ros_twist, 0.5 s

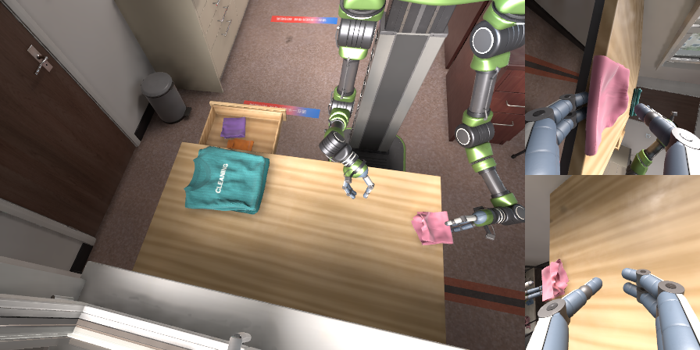R 538 -119 901, 50 29 -82, -8 -92 -38, 27, tips 0 -23 146, 12 21 146, -12 22 147. L 577 237 809, 31 -89 -34, 11 -32 94, 61, tips 0 40 145, 12 -39 146, -12 -39 146. Base. Camera 1034 -273 2022, -41 -19 -89, -20 97 -11

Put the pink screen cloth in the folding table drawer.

right_twist: {linear: {x: 0.000, y: 0.000, z: 0.000}, angular: {x: 0.00, y: 0.00, z: 0.00}}
right_gripper: {position: 0.028}
right_thumb: {thumb_x: 0.000, thumb_y: 0.000, thumb_z: 0.000}
right_index: {index_x: 0.000, index_y: 0.000, index_z: 0.000}
right_middle: {middle_x: 0.000, middle_y: 0.000, middle_z: 0.000}
left_twist: {linear: {x: 0.000, y: 0.004, z: -0.011}, angular: {x: 0.00, y: 0.00, z: 0.00}}
left_gripper: {position: 0.048}
left_thumb: {thumb_x: 0.000, thumb_y: -0.016, thumb_z: 0.000}
left_index: {index_x: 0.000, index_y: 0.016, index_z: 0.000}
left_middle: {middle_x: 0.000, middle_y: 0.016, middle_z: 0.000}
cmd_vel: {linear: {x: 0.000, y: 0.000}, angular: {z: 0.000}}
